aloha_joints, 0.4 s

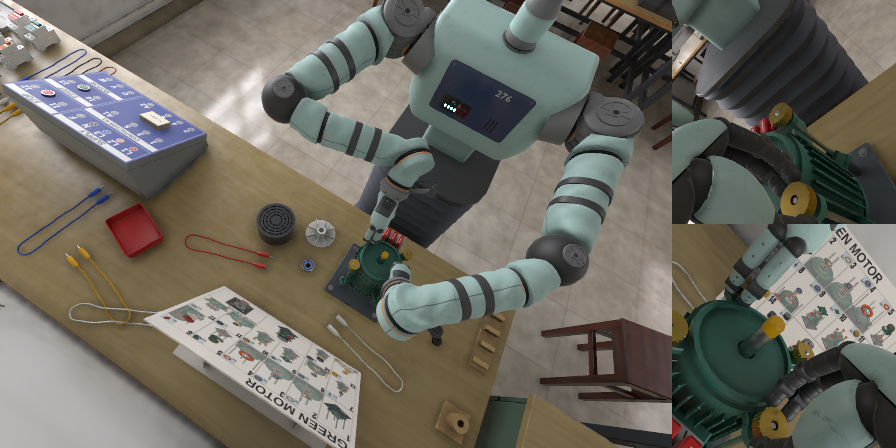R joints 74 38 -81 130 77 -120 147, 370 -46 975, 0 0 -100, 100 -1 0, 23, tips 14 21 104, 20 58 105, 5 57 105. L joints 80 23 -72 54 159 -126 -73, 466 49 975, 0 0 -100, 97 26 0, 24, tips 12 -21 105, 20 -58 105, 5 -57 105. Torso joints 314. Base. Camera 748 -48 1659, -45 -11 -89, -51 85 15
[1.404, 0.394, -1.258, 0.946, 2.768, -2.198, -1.273, 0.30, 0.012, -0.021, 0.105, 0.020, -0.058, 0.105, 0.005, -0.057, 0.105, 1.285, 0.671, -1.417, 2.273, 1.345, -2.098, 2.563, 0.29, 0.014, 0.021, 0.104, 0.020, 0.058, 0.105, 0.005, 0.057, 0.105, 0.314, 0.000, 0.000, 0.000]

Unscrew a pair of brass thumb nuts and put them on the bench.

[1.396, 0.411, -1.251, 0.968, 2.747, -2.155, -1.246, 0.07, 0.013, -0.031, 0.102, 0.020, -0.054, 0.105, 0.005, -0.052, 0.104, 1.270, 0.691, -1.404, 2.281, 1.310, -2.047, 2.472, 0.06, 0.014, 0.033, 0.102, 0.019, 0.052, 0.104, 0.005, 0.052, 0.104, 0.314, 0.000, 0.000, 0.000]
